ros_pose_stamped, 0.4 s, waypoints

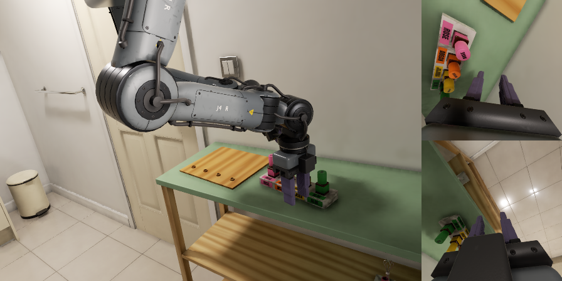R 221 -201 122, 0 0 -100, -100 -7 0, 38. L 412 40 146, 54 -5 -84, 75 48 45, 36. Base. Camera -231 -683 538, 42 83 -36, 86 -50 -14
right_pose: {position: {x: 0.2207, y: -0.2006, z: 0.1217}, orientation: {x: 0.732, y: -0.681, z: 0.001, w: 0.000}}
right_gripper: {position: 0.0377}
left_pose: {position: {x: 0.4121, y: 0.0397, z: 0.1465}, orientation: {x: 0.495, y: 0.821, z: 0.122, w: 0.257}}
left_gripper: {position: 0.0359}
base: {forward: 0.0000, left: 0.0000, turn_left: 0.000}

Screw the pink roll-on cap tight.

right_pose: {position: {x: 0.2210, y: -0.2002, z: 0.1217}, orientation: {x: 0.732, y: -0.681, z: 0.001, w: 0.000}}
left_pose: {position: {x: 0.3961, y: 0.0423, z: 0.1489}, orientation: {x: 0.217, y: 0.961, z: 0.037, w: 0.165}}
base: {forward: -0.0001, left: 0.0000, turn_left: 0.000}
